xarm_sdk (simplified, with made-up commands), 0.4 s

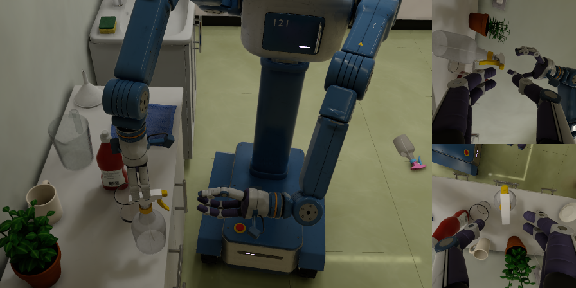R 650 -309 245, 0 0 -100, 94 34 0, 66, tips 0 -42 146, 12 41 147, -12 41 147. L 637 -164 192, 11 -99 6, 20 9 98, 27, tips 0 23 145, 12 -21 146, -12 -22 146. Camera 1274 -54 1013, -70 -10 -70, -15 99 2
right.set_servo_cartesian([650.1, -308.8, 245.2, -180.0, -0.2, 109.7])
right.set_gripper_position(448)
right.move_thumb(0.0, -42.4, 145.6)
right.move_index(11.5, 41.1, 146.6)
right.move_middle(-11.5, 41.3, 146.9)
left.set_servo_cartesian([637.3, -164.1, 192.0, 86.2, 12.1, 5.5])
left.set_gripper_position(185)
left.move_thumb(0.0, 22.8, 145.3)
left.move_index(11.5, -21.4, 146.4)
left.move_middle(-11.5, -22.0, 146.4)

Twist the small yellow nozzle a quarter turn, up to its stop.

finish()
